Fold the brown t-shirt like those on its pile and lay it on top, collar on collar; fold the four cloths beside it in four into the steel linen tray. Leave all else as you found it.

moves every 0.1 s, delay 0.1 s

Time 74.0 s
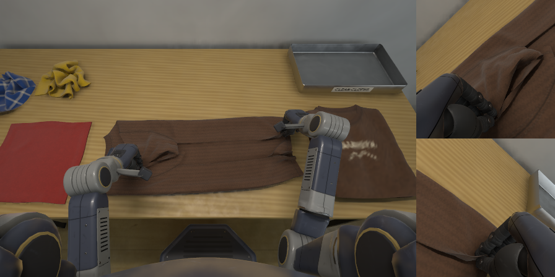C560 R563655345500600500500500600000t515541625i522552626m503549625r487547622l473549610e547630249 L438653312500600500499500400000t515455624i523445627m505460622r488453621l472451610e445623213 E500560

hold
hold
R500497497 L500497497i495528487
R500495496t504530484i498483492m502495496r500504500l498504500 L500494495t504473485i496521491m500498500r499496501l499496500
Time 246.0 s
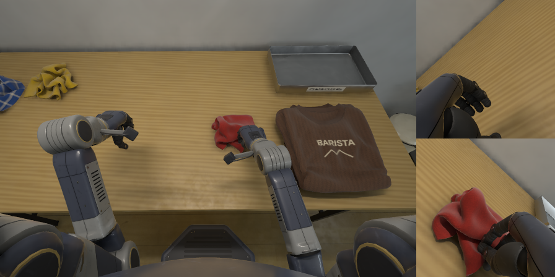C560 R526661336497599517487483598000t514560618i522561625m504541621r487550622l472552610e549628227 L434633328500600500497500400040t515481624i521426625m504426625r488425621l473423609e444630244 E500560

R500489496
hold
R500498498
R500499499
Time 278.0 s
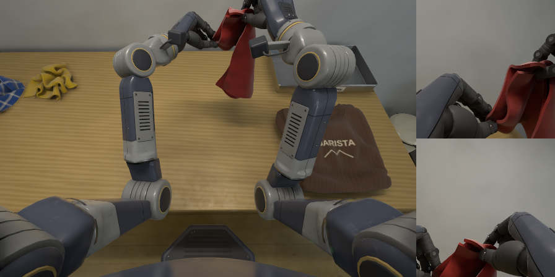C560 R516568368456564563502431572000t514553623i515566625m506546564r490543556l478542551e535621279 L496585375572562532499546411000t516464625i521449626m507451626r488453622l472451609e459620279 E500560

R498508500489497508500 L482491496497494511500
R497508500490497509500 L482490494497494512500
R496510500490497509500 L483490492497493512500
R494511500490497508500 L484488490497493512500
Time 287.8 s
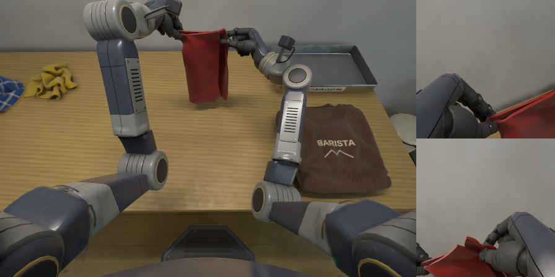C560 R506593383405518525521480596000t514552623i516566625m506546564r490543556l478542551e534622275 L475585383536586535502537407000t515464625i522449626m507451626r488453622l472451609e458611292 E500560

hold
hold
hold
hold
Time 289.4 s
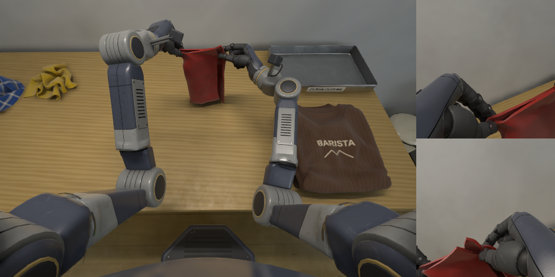C560 R505608383406521525521480596000t514552623i516566625m506546564r490543556l478542551e535625270 L473601381535587536502537407000t515464625i522449626m507451626r488453622l472451609e455620280 E500560

R499515480499501497500 L498518478499500500500
R499515481500500496500 L499518479499500501500
R499516481500500496500 L499518479
R499517481499500496500 L499519479
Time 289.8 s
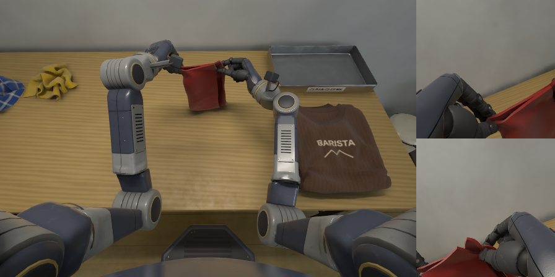C560 R504616375407527526521480596000t514552623i516566625m506546564r490543556l478542551e538628260 L473609372534587535502537407000t515464625i522449626m507451626r488453622l472451609e452626269 E500560

R499517481499500496500 L498519480
R498517481499500496500 L498519480499500501500
R499517481499501496500 L498519480
R499517481499501496500 L499520480
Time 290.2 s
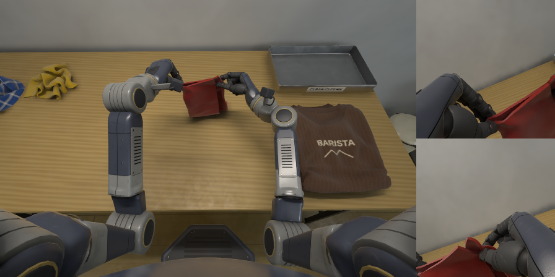C560 R504623367409532526520480596000t514552623i516566625m506546564r490543556l478542551e541630251 L472618364533588535502536407000t515464625i522449626m507451626r488453622l472451609e448629257 E500560

R499517481499500496500 L499520480
R499517481500500496500 L498519480500500501500
R498517481499501495500 L498519480499500501500
R498516482499501494500 L499519480499500501500
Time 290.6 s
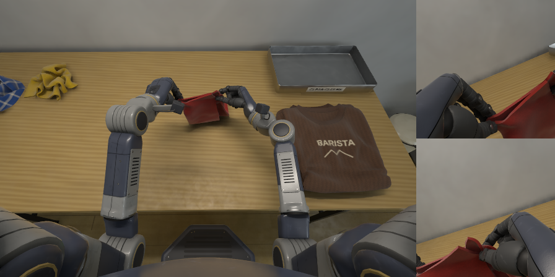C560 R503631359411538526520480596000t514552623i516566625m506546564r490543556l478542551e546630243 L471627356532588535501536407000t515464625i522449626m507451626r488453622l472451609e443630245 E500560

R498516482499501493500 L499519479499500501500
R498516481499501492500 L498518479499500501500
R499516481498501492500 L498518480499500501500
R499516482498500492500 L498519480499500501500
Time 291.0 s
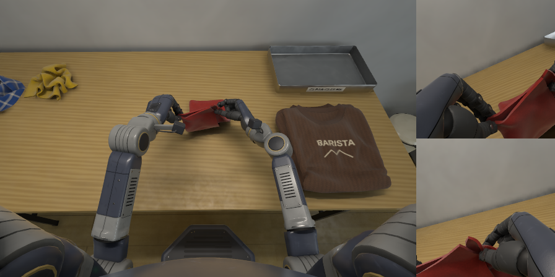C560 R502639352417548527519479596000t514552623i516566625m506546564r490543556l478542551e550630235 L471635347531589533501535406000t515464625i522449626m507451626r488453622l472451609e438629234 E500560

R498516482498501492500 L499519480499500502500
R498516482499501492500 L498519479
R499516482499501492500 L498519479
R498516482498501492500 L499519479499500501500
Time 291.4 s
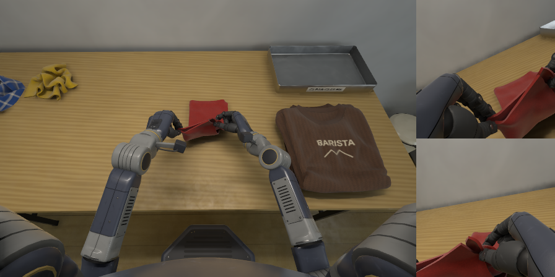C560 R501647344423558526518479596000t514552623i516566625m506546564r490543556l478542551e555628229 L470644339529590532501534406000t515464625i522449626m507451626r488453622l472451609e433627223 E500560

R498516482498501492500 L499519480499500502500
R499516482498501492500 L499519480499500502500
R499515482498501491500 L498519479
R499514482499501491500 L498519479499500501500
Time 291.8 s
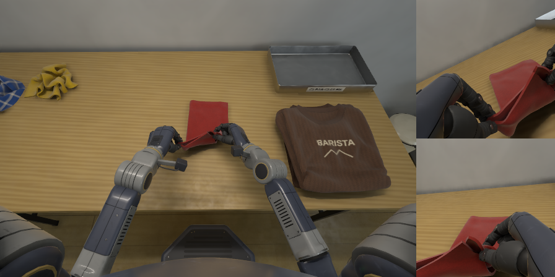C560 R501654336431568526516480597000t514552623i516566625m506546564r490543556l478542551e558626223 L470652330527591531500533405000t515464625i522449626m507451626r488453622l472451609e429623215 E500560

R499513483499501492500 L499518481499500501500
R499511485499501493500 L499516483499500501500e495492487
R500508488499501495500 L499513486499500501500e496494490
R500506492499501496500 L499509490499500501500e499496493
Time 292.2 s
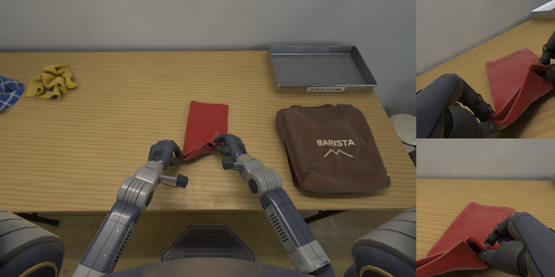C560 R500660330439575525515480597000t514552623i516566625m506546564r490543556l478542551e558625219 L469660323526592531500532405000t515464625i522449626m507451626r488453622l472451609e427619209 E500560

R501504496 L499505495e500498496
Le500499499
R501500500
hold
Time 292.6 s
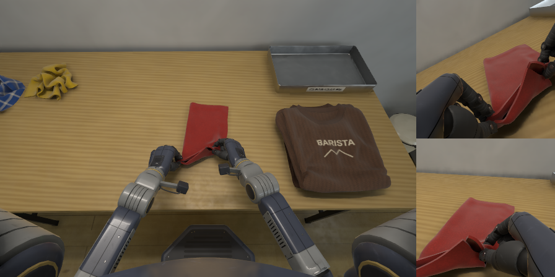C560 R500661328441577525515480597000t514552623i516566625m506546564r490543556l478542551e557625218 L469661321526592530500531405000t515464625i522449626m507451626r488453622l472451609e428619208 E500560

L499500499
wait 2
R502500498500498500500
R503501496499495500500 L499501498
R504501494499492500500e518499505 L499501497
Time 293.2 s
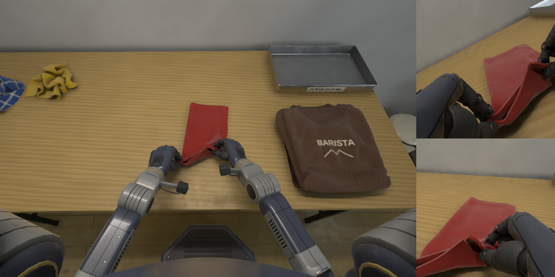C560 R500661327441577523512480597000t514552623i516566625m506546564r490543556l478542551e559624218 L469662321526592530500531405000t515464625i522449626m507451626r488453622l472451609e428618208 E500560

R504501492500490500500 L500501497
R504501490500487500500 L500501496
R505501489500486500500 L499501496
R504501489500486500500 L499501496
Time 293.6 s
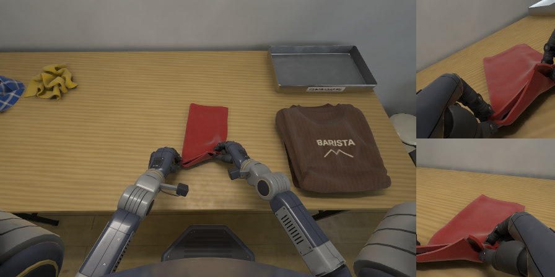C560 R502662323437577512494480598000t514552623i516566625m506546564r490543556l478542551e569623221 L469662320525592530500531405000t515464625i522449626m507451626r488453622l472451609e427618206 E500560

R503501490500488500500 L499501497
R502500492500490500500 L500501497
R502500494500493500500
R501500497500496500500 L499500498
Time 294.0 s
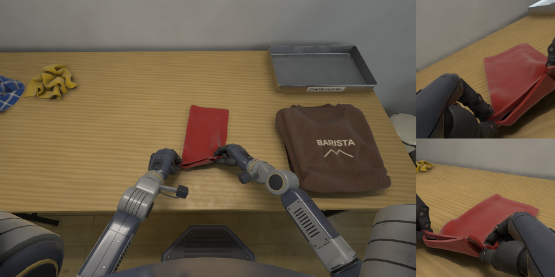C560 R502662319436577502479480596000t514552623i516566625m506546564r490543556l478542551e575622223 L469662319525592530500531405000t515464625i522449626m507451626r488453622l472451609e428617206 E500560

hold
hold
hold
Rt505529483i505467485m500499500 Lt504463481i497521490m498510494r499498500l500498500
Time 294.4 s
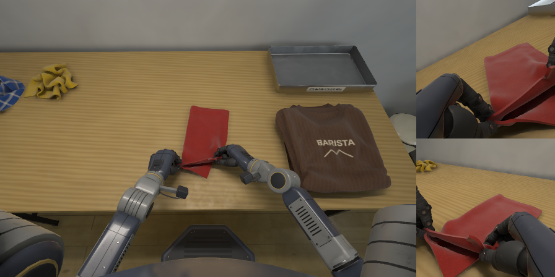C560 R503662319436577501478480596000t514552623i516566625m506546564r490543556l478542551e575622223 L469662318525592530500531405000t515464625i522449626m507451626r488453622l472451609e428617205 E500560

Rt503509494i503480493m500500502r500498503l500500502 Lt502481492i499506497m498498498r499489501l499493501
Rt501482501i500498499m500499505r500498507l500499503 Lt500505499i499487500m499483500r499480501l498481501
Rt500474502i498506501m500498509r500498508l501498507 Lt500516500i499484499m500480501r499477501l500480500
Rt500470501i498510501m500497506r500499506 Lt500518500i499480499m501483500r501485499l501483499
